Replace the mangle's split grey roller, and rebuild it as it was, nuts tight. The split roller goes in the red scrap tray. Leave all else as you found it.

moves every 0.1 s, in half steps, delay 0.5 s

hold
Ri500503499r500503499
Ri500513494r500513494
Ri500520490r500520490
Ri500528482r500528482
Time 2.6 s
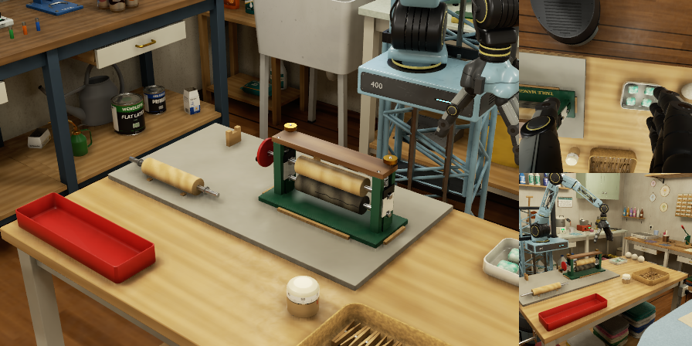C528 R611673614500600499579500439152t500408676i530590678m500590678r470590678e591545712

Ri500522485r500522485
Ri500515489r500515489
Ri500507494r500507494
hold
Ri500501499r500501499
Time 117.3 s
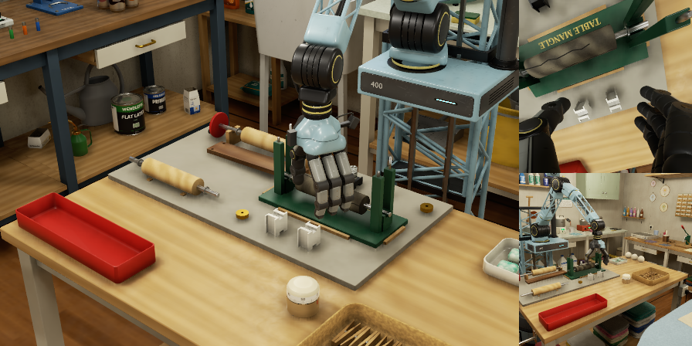C528 R525699611500600499541499409116t500427677i530566679m500566679r470565678e566561693

R513500527500536500500t500510500i500488500m500488500r500489500
R513498527500534500500t500510500i500495500m500495500r500495500
R512500526500534500500t500510500i500495500m500495500r500496500
R513500527500536500500t500510500i500497500m500496500
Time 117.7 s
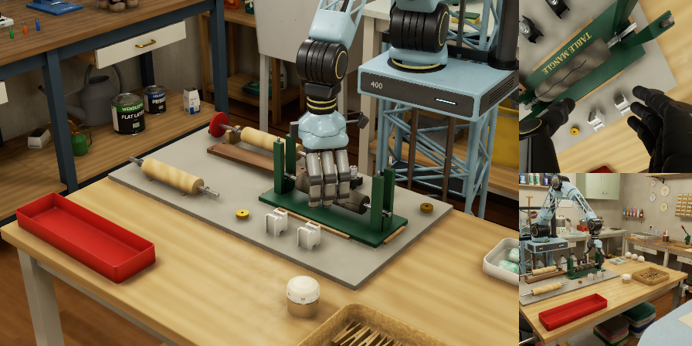C528 R528699617500600499513499401091t500437676i530551678m500552678r470550678e571557696

R512500526500536500500t500511500
R512500526501534498500t500504500i500497500r500497500
R512500526501534498500t500515497i500490498m500491498r500490498
R513498527502536501500t500502500i500499500m500499500r500499500e526490506
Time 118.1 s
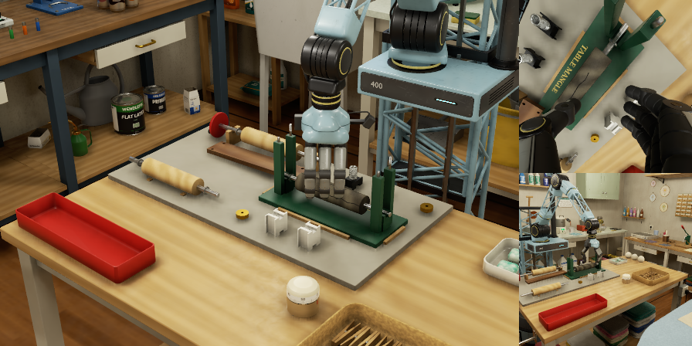C528 R530699622500600499489499401073t500446676i530542678m500542678r470541678e575555698

R512498526502536501500t500504499i500499500m500499500r500499500e526492506
R513502524500534500500t500498501i500505501m500504501r500505501e520492507
R510508522500528500500
R507516516500520500500
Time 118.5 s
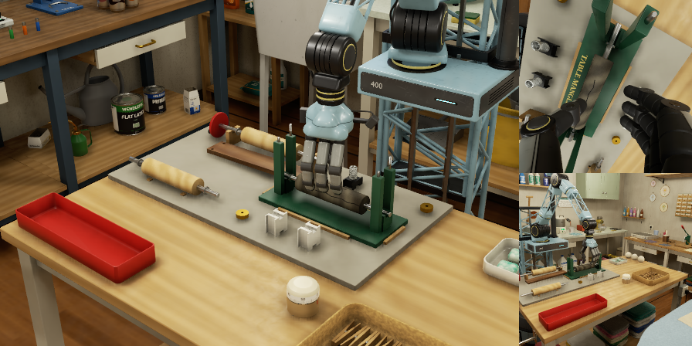C528 R533699628500600499464499407060t500455676i530539678m500539678r470538678e578553700

R505518510500512500500i500501500r500501500
hold
hold
hold
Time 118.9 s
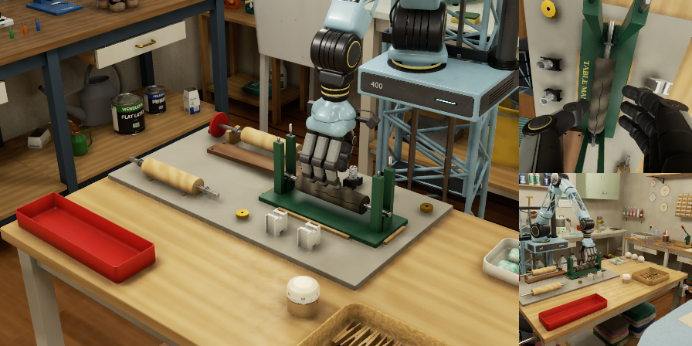C528 R535699633499600499441499419054t500460675i530537678m500537678r470537678e583551702

hold
R495520503501500498500
R492540506
R492548506
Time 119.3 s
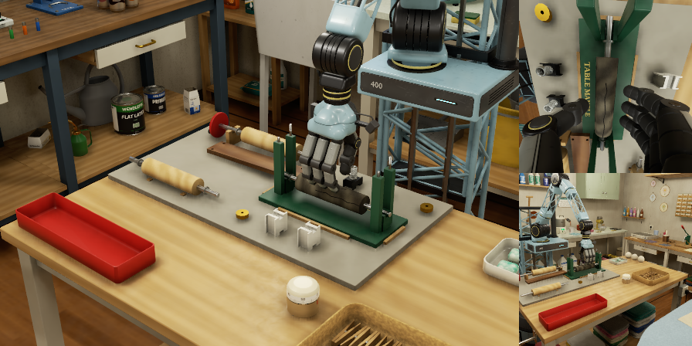C528 R536702635499600499435499424056t500459676i530538678m500538678r470538678e584551701

R497540503
R500530503
R500524500
R500512500
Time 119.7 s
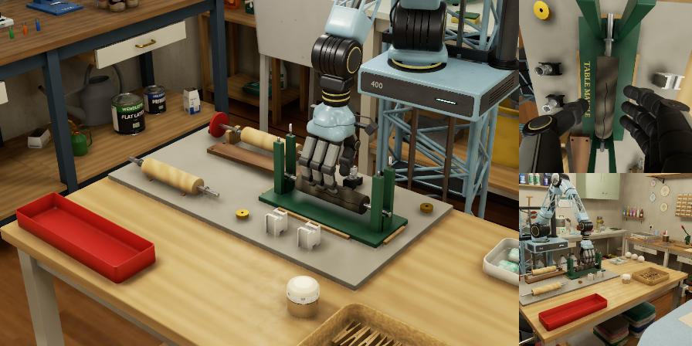C528 R535706635500600500435500424056t500459676i530539678m500538678r470538678e582553699

hold
hold
Rt500502500i500498500m500498500r500498500
Rt500505500i500495500m500495500r500495500
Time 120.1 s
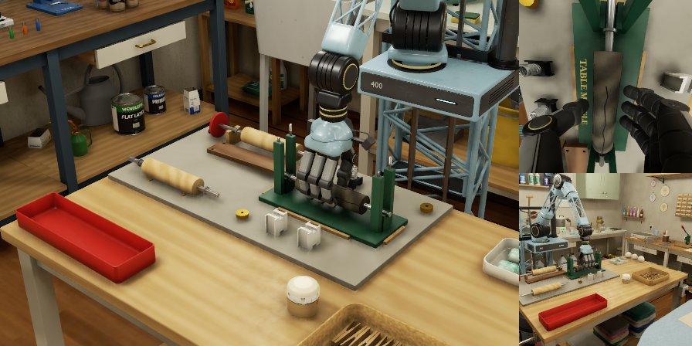C528 R535713636500600500435500424056t500459676i530539678m500538678r470538678e580555696

R500500503t500509500i500492500m500491500r500491500
Rt500505500i500495500m500495500r500495500
Rt500505500i500495500m500495500r500495500
Rt500505500i500495500m500499500r500496500
Rt500509498i500496499m500496499r500495499
Rt500522493i500489497m500488497r500489497
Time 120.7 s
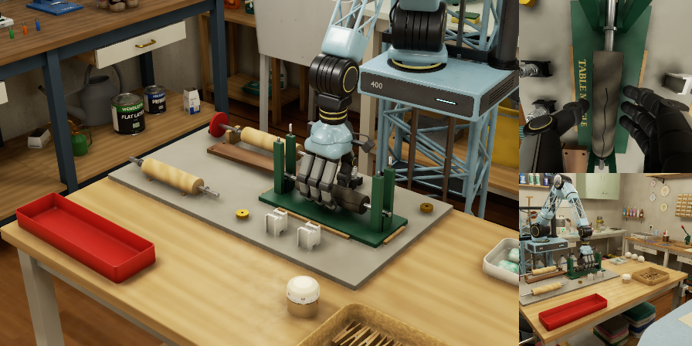C528 R535714636500600500435500424053t500460676i530537678m500537678r470537678e580556695

R500498500t500534485i500482494m500481494r500482494
R500488500500502500500t500531487i500483495m500483495
R500474500t500529488i500483495m500482495r500482495
R500450500t500527489m500483495r500483495
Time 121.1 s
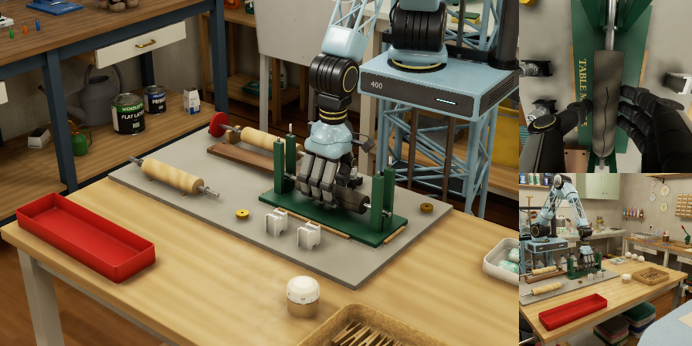C528 R535714636500600500435500424041t500466676i530531678m500531678r470531678e580556695

R500430500t500526490i500484495
R500416500i500484496m500484496
R500412500r500484496
R500410500t500525491i500485496
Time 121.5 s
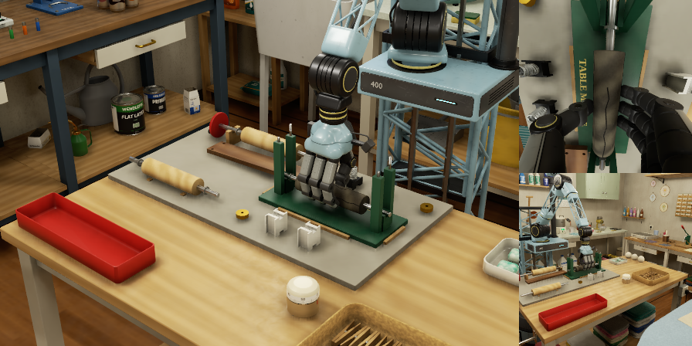C528 R535713636500600500434500425037t500470675i530530678m500530678r470530678e580555695

R500410500
R500412500
R498416499500498500500t500524492m500485496r500485496
R498442499t500523492i500486496
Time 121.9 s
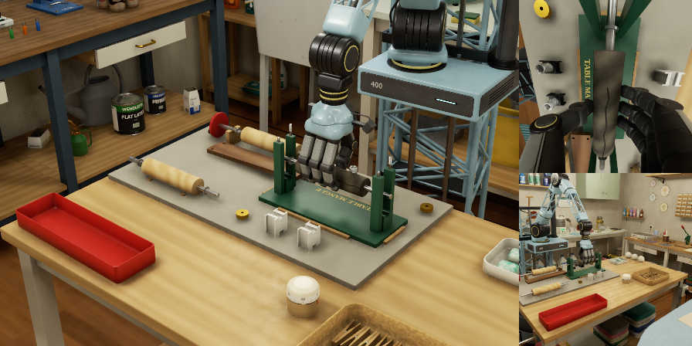C528 R535700636500600500434500425037t500470675i530530678m500530678r470530678e583550703

R497472500m500486496r500486496
R500492500t500522492i500487496
R500496500
hold
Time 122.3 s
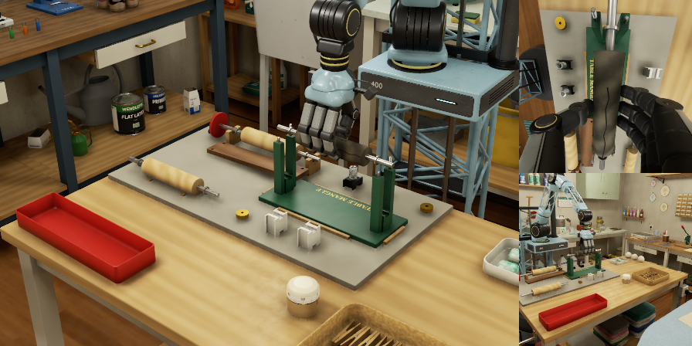C528 R535682636500600499434499425037t500469675i530530678m500530678r470530678e587544714

hold
B500500499
B503500491
B507500477
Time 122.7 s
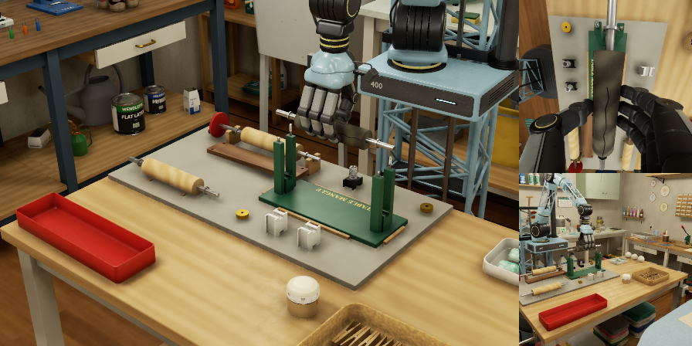C528 R535674636500600499435500424037t500469675i530530678m500530678r470530678e589543718

R496500502 B512500461
B516499448
R496498502500502500500 B519499439
B520499436
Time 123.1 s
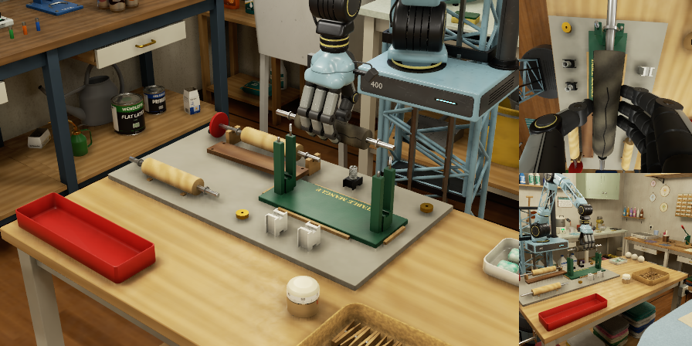C528 R535674636500600500435500424037t500469675i530530678m500530678r470530678e588543718

B520499438
B517499444
B514499455
B509500469
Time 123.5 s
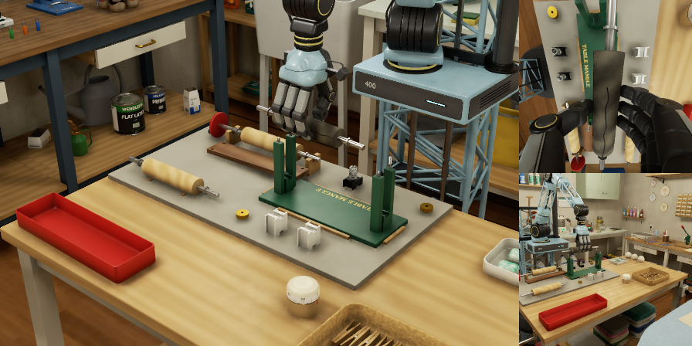C528 R518674642500600500427499431037t500469675i530530678m500530678r470530678e580543717

R503496499 B505500486
R505496498
hold
hold
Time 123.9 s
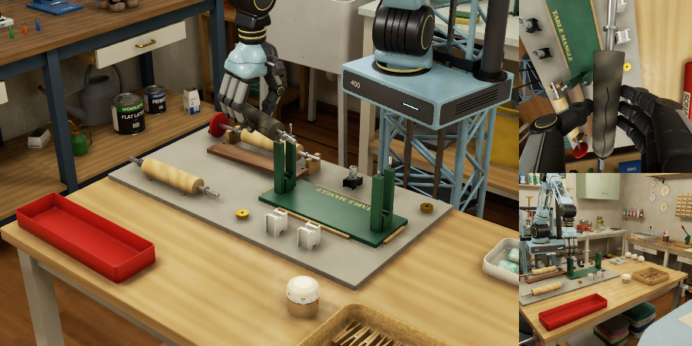C528 R487674656500600500415500448037t500469675i530530678m500530678r470530678e562543718

R500496500500498500500
R500496500
hold
hold
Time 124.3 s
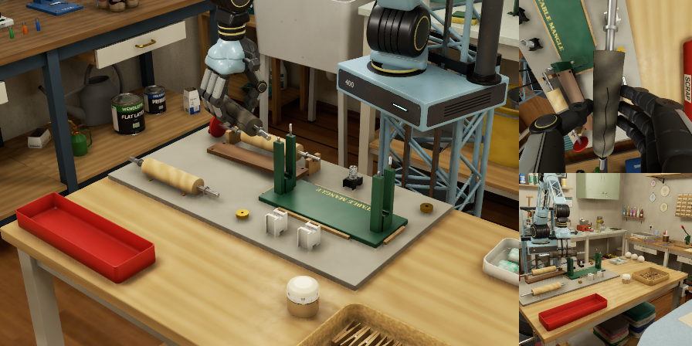C528 R482674660500600500413500451037t500469675i530530678m500530678r470530678e560543718

R486490492500498500500
R469484482499496502500
R442496467497494501500
R422512457497492501500
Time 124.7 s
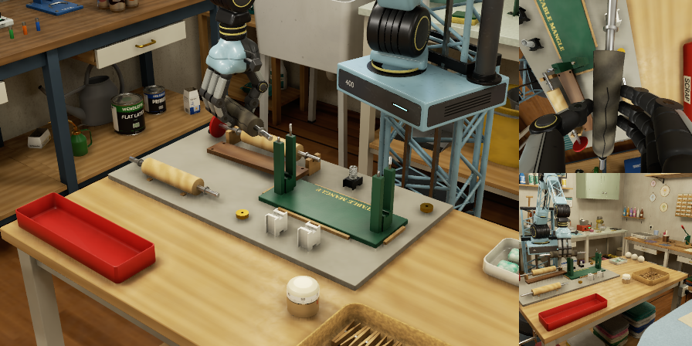C528 R482674660500600500413500450037t500469675i530530678m500530678r470530678e560543718

R410522451497490501500
R410524451497490503500
R410522451496490505500
R410522451496490505500
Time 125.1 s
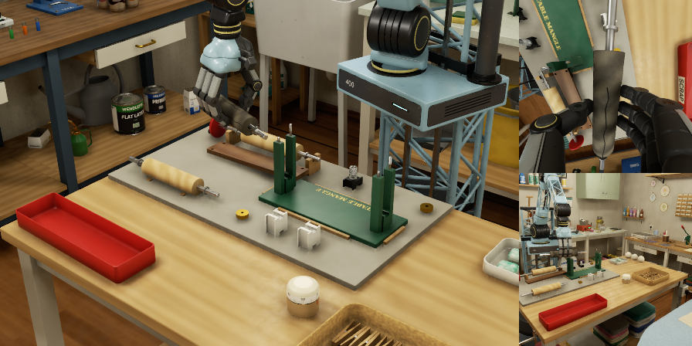C528 R477672657499600499414499449037t500469675i530530678m500530678r470530678e558543717

R410522451497490503500
R410520451497490503500
R408520450496490505500
R410522449496490505500
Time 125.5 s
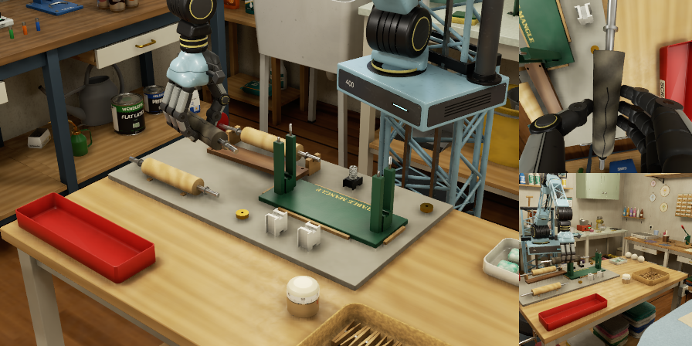C528 R459677647499600498418498443037t500469675i530530678m500530678r470530678e545552706

R410522451496490505500
R410522451496490505500
R410522451496490505500
R410520449496490505500
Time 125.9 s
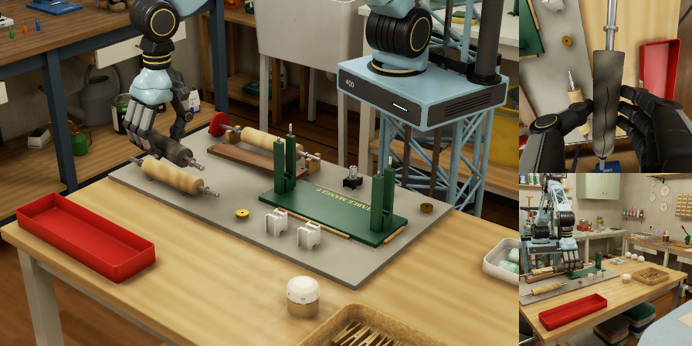C528 R439682636497600496423496437037t500469675i530530678m500530678r470530678e531564697

R417518453499492504500
R426518459499492504500
R437528463496492505500
R449548472496494505500
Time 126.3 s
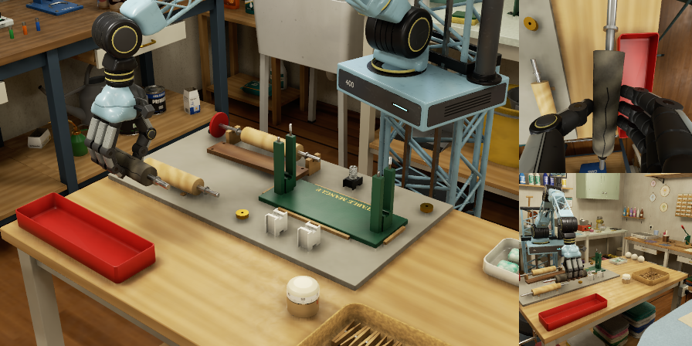C528 R417688624495600494428492431037t500469675i530530678m500530678r470530678e513585688

R467560481
R485558490
R496538499
R501514503
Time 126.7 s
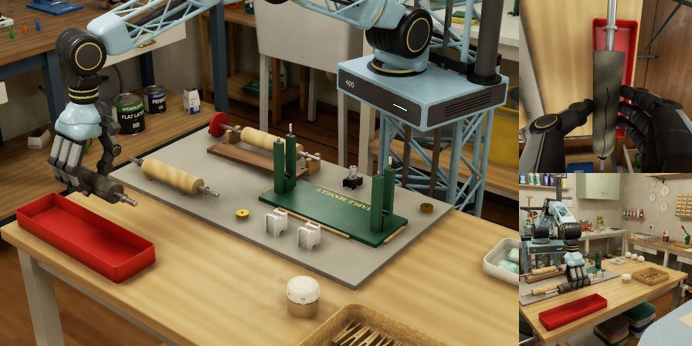C528 R402692615494600493433491427037t500469675i530530678m500530678r470530678e502602684

hold
hold
hold
R499516502
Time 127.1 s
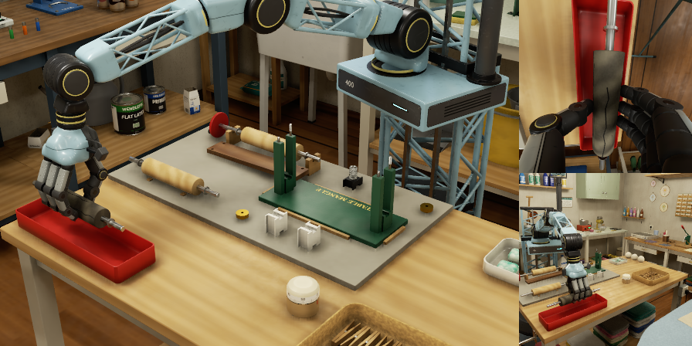C528 R396705612493599492434490426037t500469675i530530678m500530678r470530678e496618682

R500536504
R500550504
R499544502
R500530500
